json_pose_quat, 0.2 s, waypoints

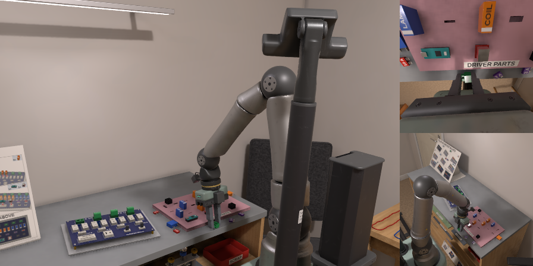R 318 31 15, -21 -1 -98, 5 -100 0, 22. Base. Camera -529 803 625, 75 -61 -25, -62 -78 4
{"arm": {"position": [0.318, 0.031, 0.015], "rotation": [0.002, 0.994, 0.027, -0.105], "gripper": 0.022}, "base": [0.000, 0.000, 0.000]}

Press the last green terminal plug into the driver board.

{"arm": {"gripper": 0.000}}
